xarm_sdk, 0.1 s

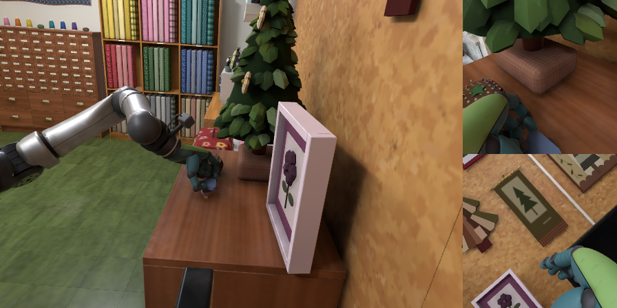R 420 -117 188, 34 94 2, 89 -33 31, 96, tips 15 -12 123, 21 106 124, 4 106 125, -13 107 122, -28 104 102. L 584 385 21, 54 0 -84, -1 -100 0, 24, tips 16 -19 107, 16 -74 108, 6 -44 68, -10 -41 60, -22 -41 54. Camera 927 -227 397, -40 83 -38, 89 45 6
right.set_servo_cartesian([419.7, -116.7, 188.2, 86.3, -71.8, 163.6])
right.set_gripper_position(850)
right.move_thumb(14.9, -12.0, 123.1)
right.move_index(21.1, 105.6, 124.2)
right.move_middle(3.9, 106.3, 125.3)
right.move_ring(-12.6, 106.7, 121.6)
right.move_little(-28.2, 104.4, 102.2)
left.set_servo_cartesian([584.5, 384.5, 21.1, -179.9, -32.4, -0.5])
left.set_gripper_position(216)
left.move_thumb(16.1, -19.3, 106.8)
left.move_index(16.4, -73.9, 107.5)
left.move_middle(6.4, -43.7, 68.1)
left.move_ring(-9.8, -41.3, 60.1)
left.move_little(-21.6, -40.7, 54.4)

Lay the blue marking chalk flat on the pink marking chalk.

right.set_servo_cartesian([419.8, -116.7, 188.2, 86.3, -71.8, 163.6])
left.set_servo_cartesian([584.5, 384.5, 17.1, -180.2, -32.3, -0.3])
left.set_gripper_position(182)
left.move_thumb(16.0, -21.6, 106.3)
left.move_index(16.7, -70.8, 106.5)
left.move_middle(6.4, -43.7, 68.2)
left.move_ring(-9.9, -41.3, 60.2)
left.move_little(-21.3, -40.7, 54.4)
